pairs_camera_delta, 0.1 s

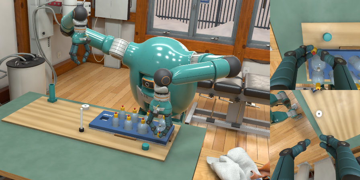R -279 -152 1576, -6 93 36, -71 22 -67, 24, tips 0 -21 145, 12 20 147, -12 20 147. L 97 172 1251, -4 93 36, -92 -17 35, 7, tips 0 12 145, 12 -12 146, -12 -12 146. Base. Camera 690, 6 -93 -36

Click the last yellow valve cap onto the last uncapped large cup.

R: position x=+0 y=+0 z=+0 grip=+1 thumb thumb_x=+0 thumb_y=+0 thumb_z=+0 index index_x=+0 index_y=+0 index_z=+0 middle middle_x=+0 middle_y=+0 middle_z=+0 | L: position x=+5 y=-38 z=+24 rotation rx=-0.1 ry=+0.4 rz=-0.9 grip=-7 thumb thumb_x=+0 thumb_y=-9 thumb_z=-4 index index_x=+0 index_y=+6 index_z=-2 middle middle_x=+0 middle_y=+8 middle_z=-3 | base forward=+0 left=+0 turn_left=+0.0
